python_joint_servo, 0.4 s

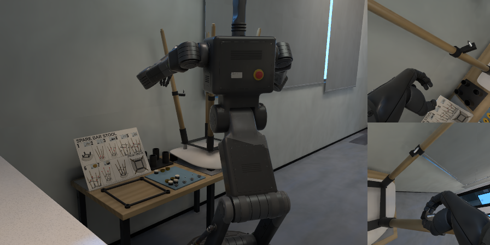R joints 58 28 -49 83 18 -92 43, 609 -252 1016, -2 -26 -97, 97 -25 5, 16, tips 15 31 124, 24 63 125, 6 63 126, -10 43 56, -22 42 51. L joints 65 29 -50 93 23 -105 46, 574 233 1091, -2 25 -97, -96 -28 -5, 32, tips 15 -23 124, 24 -70 125, 6 -70 125, -10 -40 66, -22 -39 59. Torso joints 386. Base. Camera -1360 577 1266, 95 -23 -21, -23 -97 0
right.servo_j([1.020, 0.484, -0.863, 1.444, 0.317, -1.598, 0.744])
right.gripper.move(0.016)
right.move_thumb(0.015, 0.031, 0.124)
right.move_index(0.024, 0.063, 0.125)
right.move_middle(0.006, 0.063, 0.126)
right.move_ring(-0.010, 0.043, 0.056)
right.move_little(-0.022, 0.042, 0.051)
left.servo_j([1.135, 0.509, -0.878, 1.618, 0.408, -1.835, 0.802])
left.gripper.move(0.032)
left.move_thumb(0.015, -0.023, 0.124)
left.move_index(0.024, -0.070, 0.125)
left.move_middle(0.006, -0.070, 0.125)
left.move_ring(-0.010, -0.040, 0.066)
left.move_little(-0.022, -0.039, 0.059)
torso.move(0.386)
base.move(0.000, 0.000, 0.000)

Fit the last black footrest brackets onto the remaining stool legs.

right.servo_j([1.022, 0.480, -0.864, 1.438, 0.313, -1.603, 0.749])
right.gripper.move(0.020)
right.move_thumb(0.015, 0.030, 0.124)
right.move_index(0.024, 0.064, 0.125)
right.move_middle(0.006, 0.064, 0.126)
right.move_little(-0.021, 0.041, 0.052)
left.move_little(-0.021, -0.039, 0.059)
